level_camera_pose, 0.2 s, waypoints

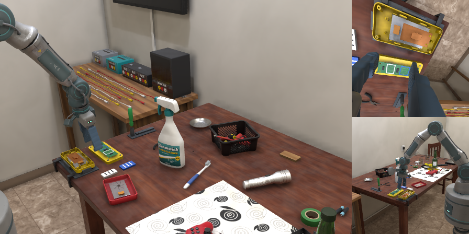R -381 698 1330, 0 98 22, -61 -17 77, 70. Base. Camera 780, -2 42 91, 100 5 0
R405674582500598522439483577070 B500500500

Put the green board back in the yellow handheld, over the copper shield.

R416673587498598520438483576070
